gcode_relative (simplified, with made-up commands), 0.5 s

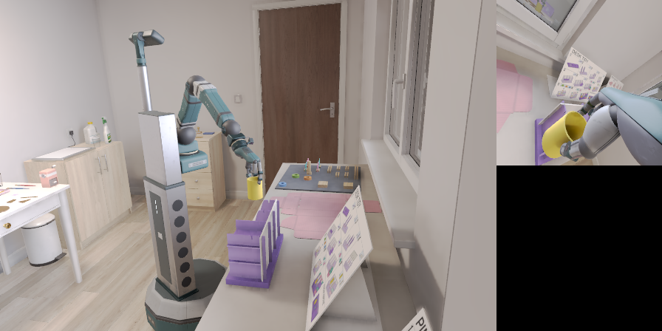R -21 -666 236, -2 -14 -99, -14 -98 14, 36, tips 15 9 125, 15 77 125, 6 45 63. Base. Camera -855 -1652 669, 61 74 -28, 76 -64 -5

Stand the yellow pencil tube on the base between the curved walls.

G91 G1 X2.2 Y-0.4 Z0.1 A0.0 B0.0 C0.0 S21.0
M100 (base) 0.0 0.0 -2.1
